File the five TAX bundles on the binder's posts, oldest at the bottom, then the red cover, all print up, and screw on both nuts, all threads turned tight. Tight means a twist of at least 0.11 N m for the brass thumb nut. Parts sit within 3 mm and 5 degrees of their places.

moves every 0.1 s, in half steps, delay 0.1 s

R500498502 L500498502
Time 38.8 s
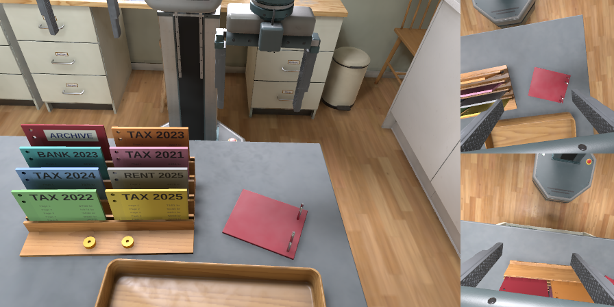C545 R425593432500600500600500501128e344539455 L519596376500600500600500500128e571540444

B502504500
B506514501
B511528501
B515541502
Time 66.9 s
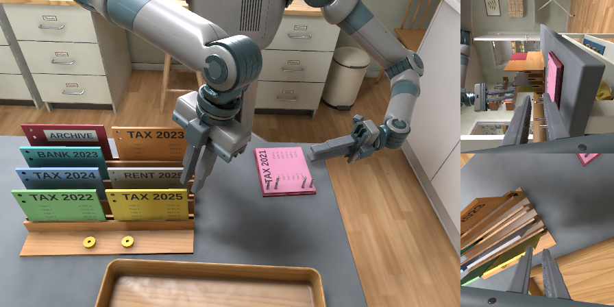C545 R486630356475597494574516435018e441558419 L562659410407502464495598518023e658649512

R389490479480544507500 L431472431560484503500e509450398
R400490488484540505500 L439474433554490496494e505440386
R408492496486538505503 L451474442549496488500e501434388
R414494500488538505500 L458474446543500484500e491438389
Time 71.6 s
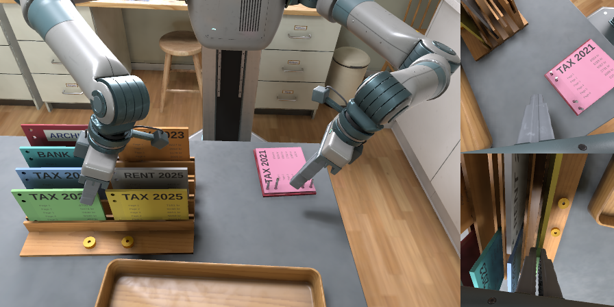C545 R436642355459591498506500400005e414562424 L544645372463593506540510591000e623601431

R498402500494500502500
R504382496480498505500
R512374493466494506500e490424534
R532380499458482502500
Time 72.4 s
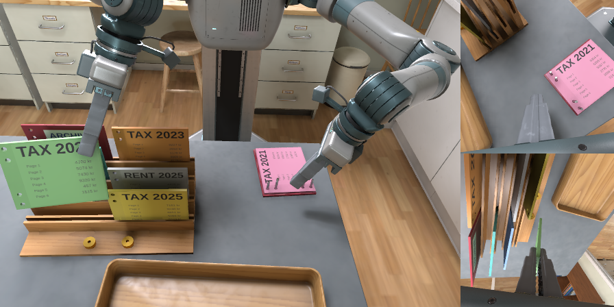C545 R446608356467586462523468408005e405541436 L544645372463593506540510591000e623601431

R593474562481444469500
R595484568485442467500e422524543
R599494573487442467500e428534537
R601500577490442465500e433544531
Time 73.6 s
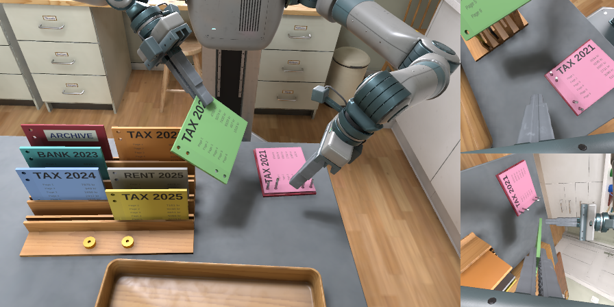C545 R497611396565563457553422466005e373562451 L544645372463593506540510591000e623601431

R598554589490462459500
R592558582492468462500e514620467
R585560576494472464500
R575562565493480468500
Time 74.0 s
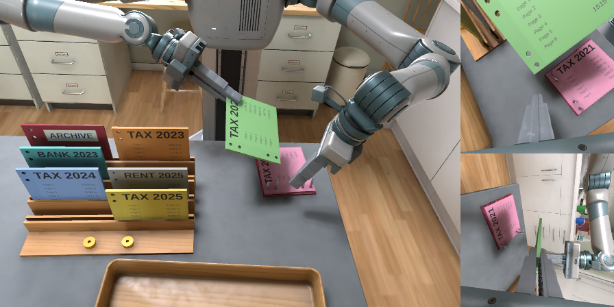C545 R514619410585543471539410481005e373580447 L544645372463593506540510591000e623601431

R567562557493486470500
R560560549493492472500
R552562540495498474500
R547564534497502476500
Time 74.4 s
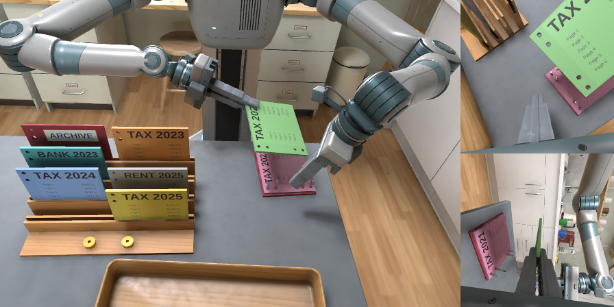C545 R526630420594526477524404488005e377608445 L544645372463593506540510591000e623600431

R543568528497506478500e538666544
R537570518497508480500e539660558
R530568509497510482500e539652572
R518558501499510488500e533620570
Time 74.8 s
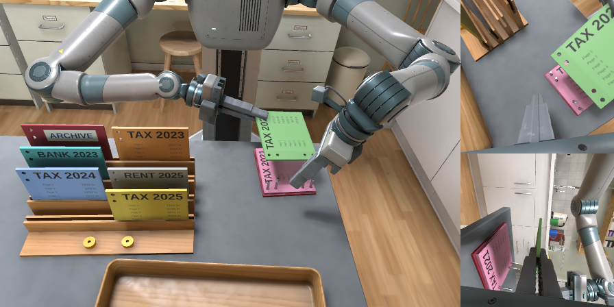C545 R533642424596513474511401489005e384637451 L544645372463593506540510591000e623601431

R510546496498508492500e524582553
R504528496e513542529
Re505516512
hold
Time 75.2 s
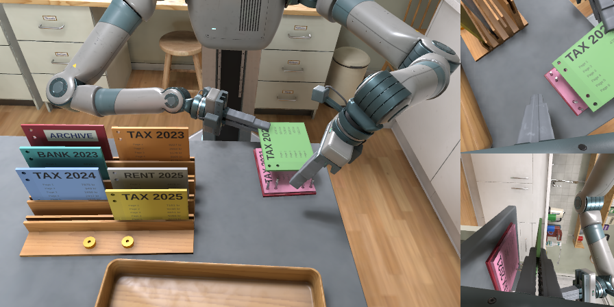C545 R535650423595508470505401489005e388654461 L544645372463593506540510591000e623601431

hold
hold
R501500486
R501502470500498500500e503488482
R502506466e503488482
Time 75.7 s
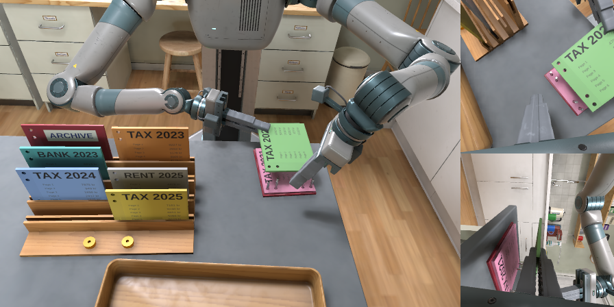C545 R535650423595509470506401489005e388654462 L544645372463593506540510591000e623601431

R501506476e504494490
R501506488e504502498
R500506498e504508504
R500508502e502510506
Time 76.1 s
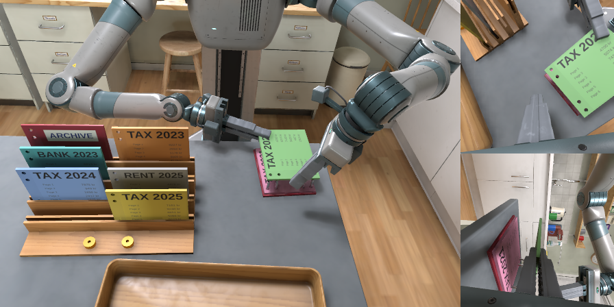C545 R535652417595509471506401489005e389653460 L544645372463593506540510591000e623601431

R500510502e502510508
R500510500502500500500e502506504
R500510500504500500500e502502500
R500510502508500502500e502500498
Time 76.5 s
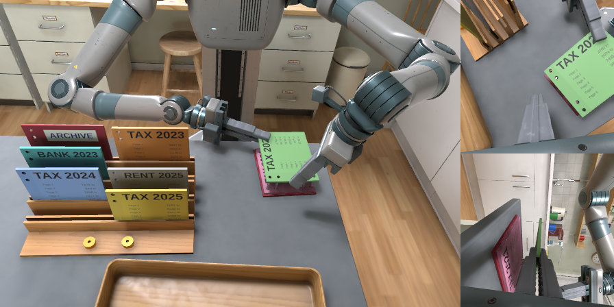C545 R535654417595509471506401489005e390655461 L544645372463593506540510591000e623601431

R500510502508500502500e502498496
Re502498496
hold
hold
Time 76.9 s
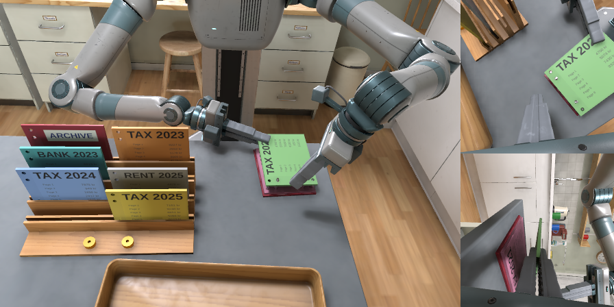C545 R535655417595511471507401484005e390655461 L544645372463593506540510591000e623601431

hold
R500498502500500502516
hold
hold
hold
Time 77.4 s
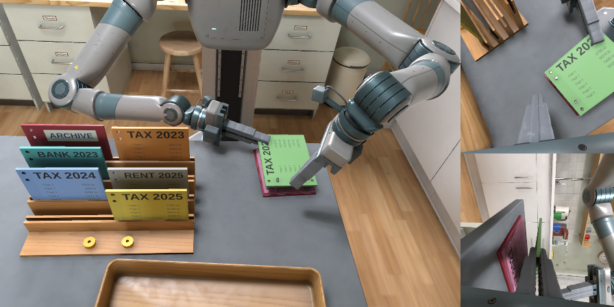C545 R535656417595512471508402484005e390655461 L544645372463593506540510591000e623601431

hold
hold
R500498502500498498515
hold
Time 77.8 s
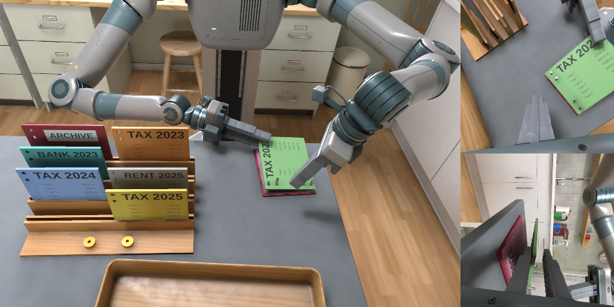C545 R535655417595513471508402484021e390655461 L544645372463593506540510591000e623601431

R500498502500500500515
R500498504
R500498504498500500515
hold
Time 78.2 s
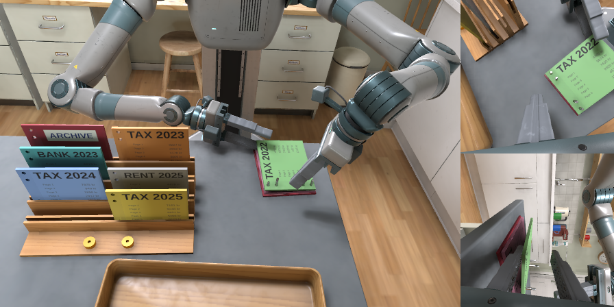C545 R535656417595512472508402484051e390654461 L544645372463593506540510591000e623601431

R498498504500500500500
R495498516e499516518
R491498532e496528534
R486498553
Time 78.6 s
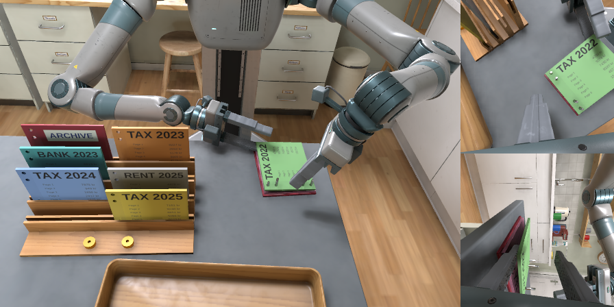C545 R535655418595512472508402484066e390655461 L544645372463593506540510591000e623601431

R479496559500498502500
R470486537506492510500e466468500
R458474500513486521495e454410450
R446462458522486535500e458370414
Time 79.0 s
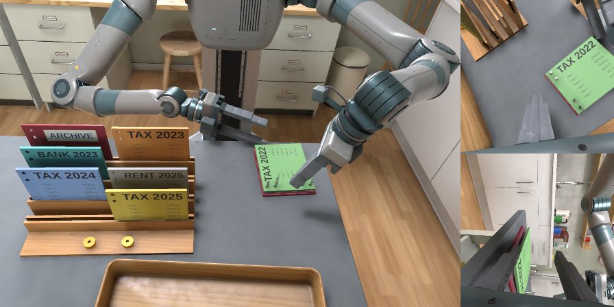C545 R531655426595514473510402483066e387658468 L544645372463593506540510591000e623601431

R439454433530488543491e472364405
R437446423538494550500e494368404
R439440425542502552493e510370406
R441434429542514554500e524368407
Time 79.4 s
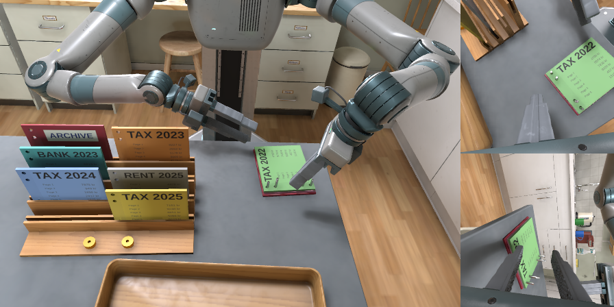C545 R521649416590539484533411469053e381637454 L544645372463593506540510591000e623601431

R445436435540526554492e538368412
R447440442536534556500
R450442448532540553493
R452444454528544553500
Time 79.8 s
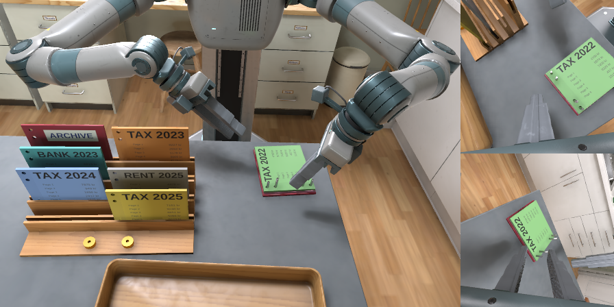C545 R511638404571569488553436445038e386614439 L544645372463593506540510591000e623601431

R454446460526546553492
R453448466522548555500
R455448472520548555497
R455450476516548555500
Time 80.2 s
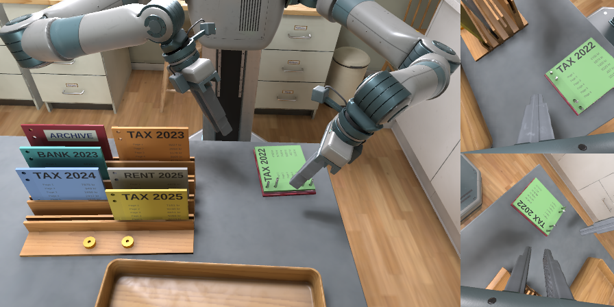C545 R503629396542590486551464422023e397594428 L544645372463593506540510591000e623601431

R455452478514548555500
R453456480511548557500e591382478
R453458482509546556500e590360492
R451460484507544558500e594348506
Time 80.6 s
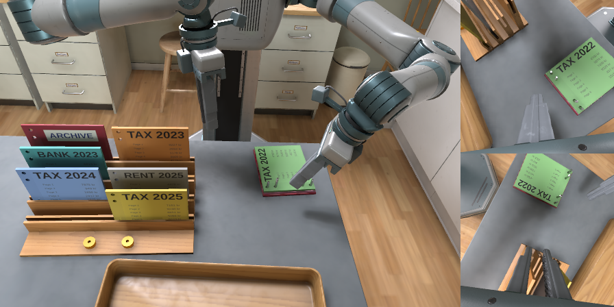C545 R495621392507599488534486407020e412575422 L544645372463593506540510591000e623601431

R449462486505542558500e601358515
R453474486504534550500e593390516
R458486488502526540500e577424514
R470496493501516526500e552460506
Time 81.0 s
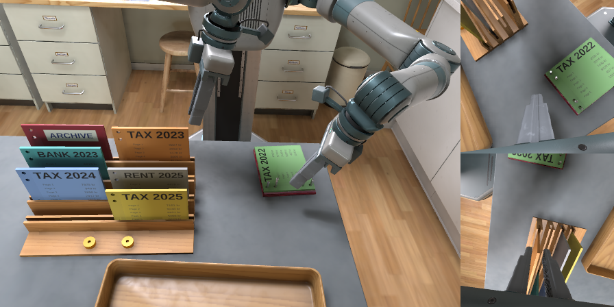C545 R487615389470595495512499401020e428550424 L544645372463593506540510591000e623601431

Re528484501
hold
R498498502
hold
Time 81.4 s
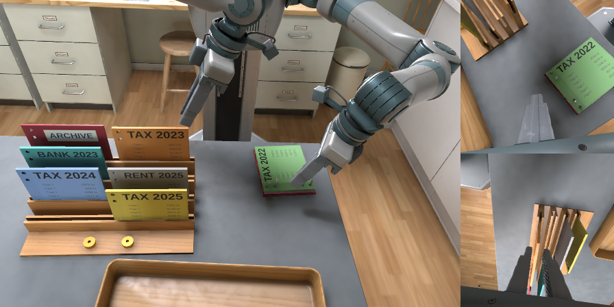C545 R484615387459591498505500400020e434544425 L544645372463593506540510591000e623601431

R498500502
R494514502e502500500
R490532502e500498502
R484548501e496504500
R480558501e490518494
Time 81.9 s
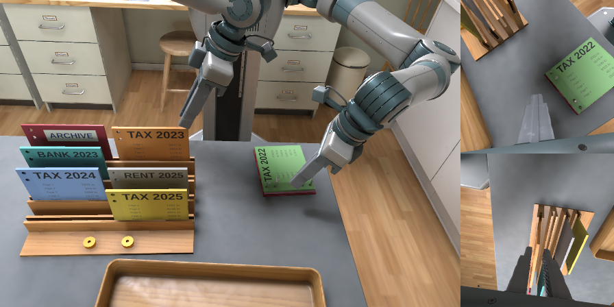C545 R483617387459591498505500400020e434544425 L544645372463593506540510591000e623601431

R480554501
R482546501
R488526503
R494512504
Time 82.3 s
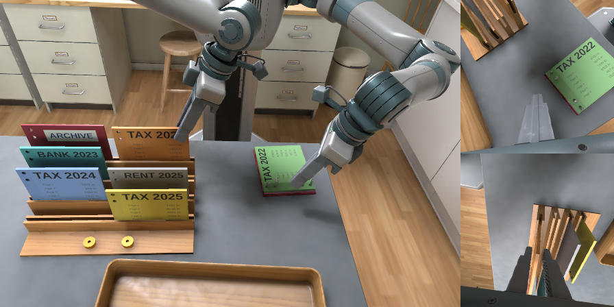C545 R480626387459591498505500400020e432546424 L544645372463593506540510591000e623601431

hold
R498498502500500500480
hold
hold
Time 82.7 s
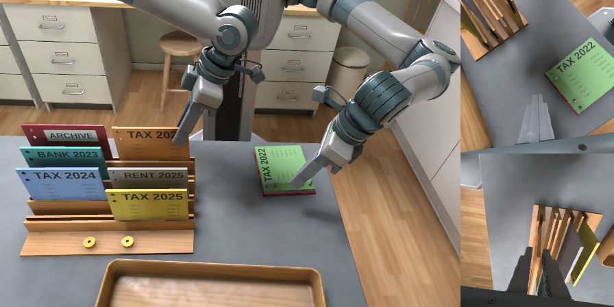C545 R479628387459591498505500400006e431547424 L544645372463593506540510591000e623601431

hold
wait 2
R500478502
R500456502
R502428502498498498500
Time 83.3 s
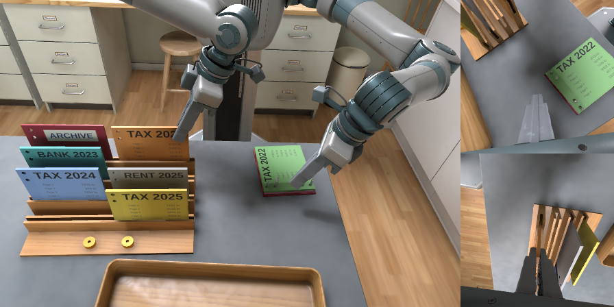C545 R479627387459591498505500400005e431547424 L544645372463593506540510591000e623601431

R506414506496492494500
R519420513493478482500
R535440520489462469500
R547462524488452459500
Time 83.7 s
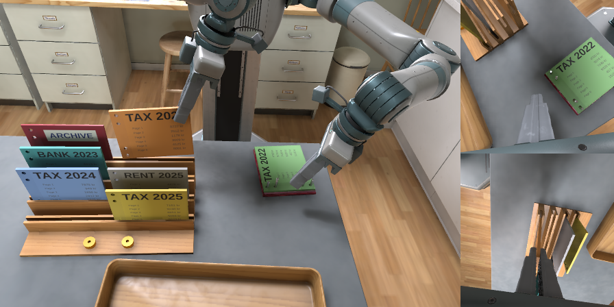C545 R481614388466594493513497401005e428541428 L544645372463593506540510591000e623601431

R551478526490450456500
R553488526490450454500e413526518
R553498528488450453500
R555506529488450453500
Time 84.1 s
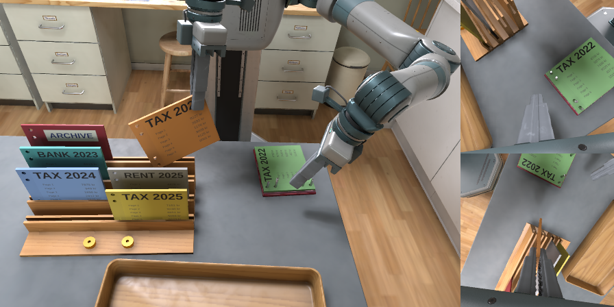C545 R489610392491598481536486408005e414542432 L544645372463593506540510591000e623601431

R555512531488450455500
R555518531488452455500
R555524533486452453500
R556530535484454453500
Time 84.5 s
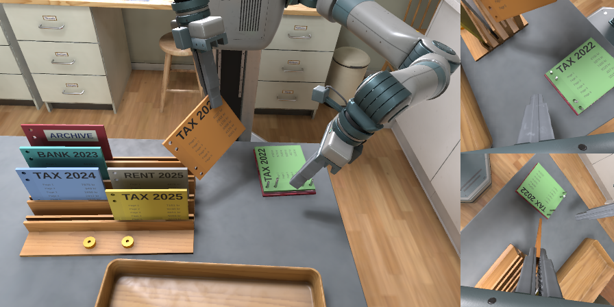C545 R500612397528593476557464426005e400551434 L544645372463593506540510591000e623601431

R558536539484454451500
R558544541482456451500e441612511
R558552541480460451500e445620514
R560558543478464449500e457630514
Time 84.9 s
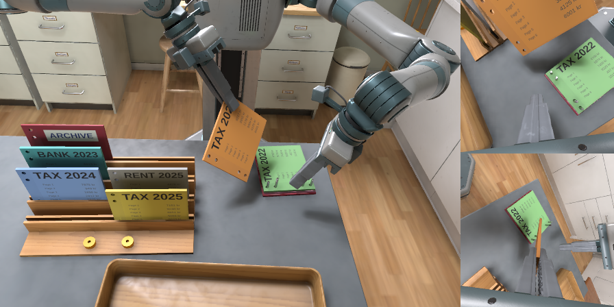C545 R510619403559578480560440447005e389569436 L544645372463593506540510591000e623601431

R562566547476468449500e465638516 Le496500498
R564576551474472447500
R562580555474478447500
R556574553476488453500
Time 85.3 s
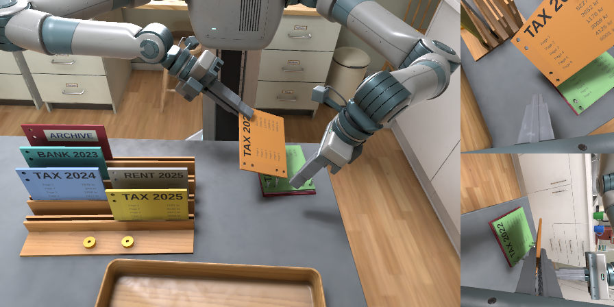C545 R521631411583553484546417468005e382591438 L544645372463593506540510591000e623601431

R546562546480496459500e504664536
R540554542482502465500e512664547
R536546538483506467500e517666559
R532542536485510471500
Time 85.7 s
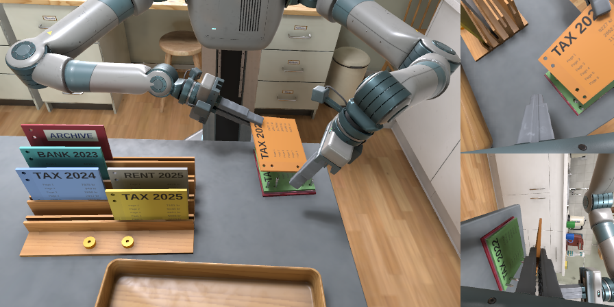C545 R529641418594529481525405481005e382620444 L544645372463593506540510591000e623601431

R527536531485512473500
R521534523487512477500e532644588
R515530517491512482500e532620582
R510520508e523578557
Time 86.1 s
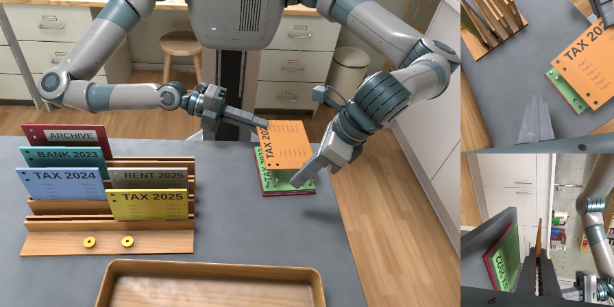C545 R533648423596512473509401488005e386648458 L544645372463593506540510591000e623601431

Re513538529
hold
hold
hold
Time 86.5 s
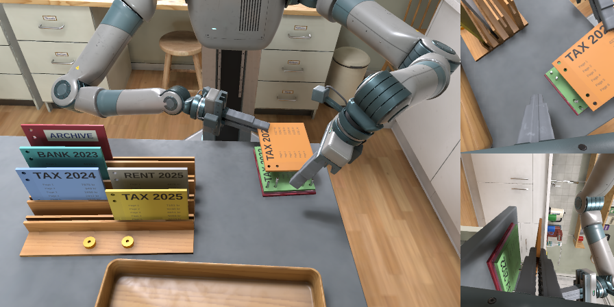C545 R534650423595509471506401488005e389658465 L544645372463593506540510591000e623601431

R500498502498500498500
hold
R500500494
R501504478
R503506468498500500500e507492484
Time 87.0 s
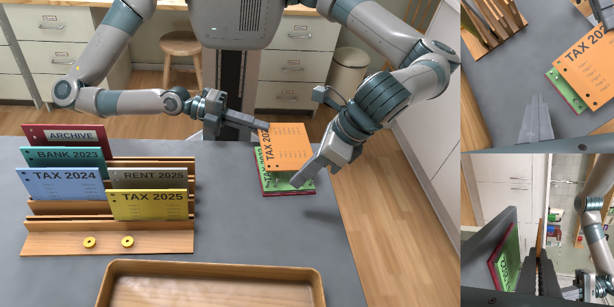C545 R534650423595508471505401489005e389658465 L544645372463593506540510591000e623601431

R503506470e507496488
R501506480e506504496
R500506492
R500508500
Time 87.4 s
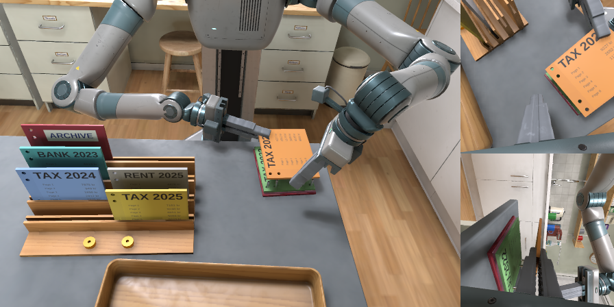C545 R535651418595508471505401490005e390657463 L544645372463593506540510591000e623601431

R500508502
R500510502
R500510502504500500500
R500510502506500502500
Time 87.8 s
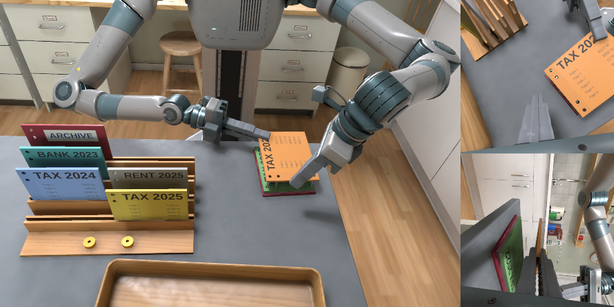C545 R535653418595508470505401490005e391658464 L544645372463593506540510591000e623601431

R500510500508500504500
R500508500506500504500
hold
hold
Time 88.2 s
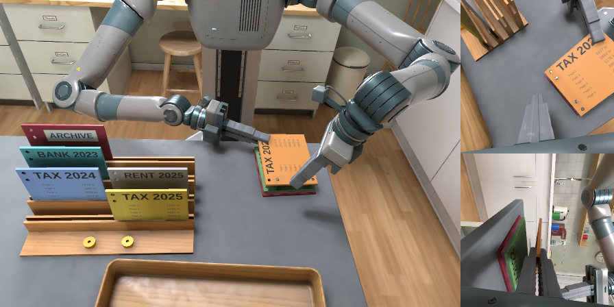C545 R535655417595511471507401486005e391658463 L544645372463593506540510591000e623601431

hold
hold
R500498502500500500517
hold
hold
